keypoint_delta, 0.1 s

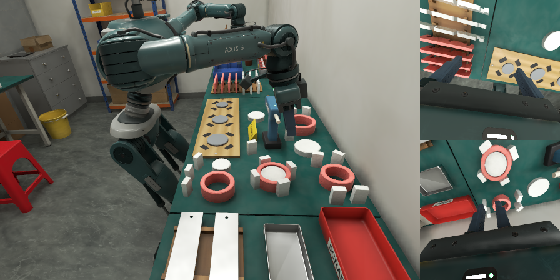R 174 307 528, 20 98 -3, 11 1 99, 22. L 119 306 1236, 1 100 -2, -10 -2 -99, 110. Base. Camera 513, -4 52 85, 100 8 0

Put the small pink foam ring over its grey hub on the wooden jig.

R500500500 L500500500 B504508501
